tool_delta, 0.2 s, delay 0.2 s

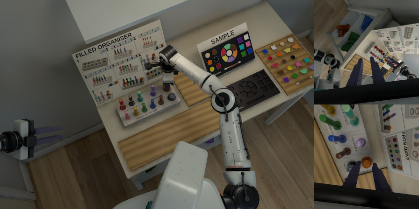R 38 1201 599, 0 100 0, -1 0 100, 37. L -384 1023 307, 52 76 39, 8 -50 86, 23. Base. Camera 1284, -1 92 38, 100 1 0

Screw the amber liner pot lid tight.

R500500513 L500500500 B500500500
